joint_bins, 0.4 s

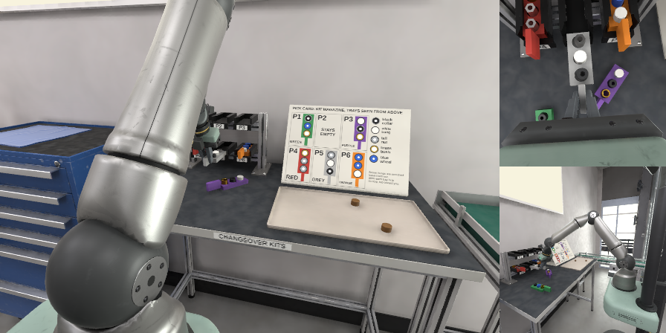R joints 9 34 34 98 -45 36 -131, 644 142 99, 42 0 -91, 0 -100 0, 11. Torso joints 482. Base. Camera -149 -199 385, 91 22 -35, 24 -97 1

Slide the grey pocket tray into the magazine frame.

124 153 129 88 129 144 111 0 128 128 128 128
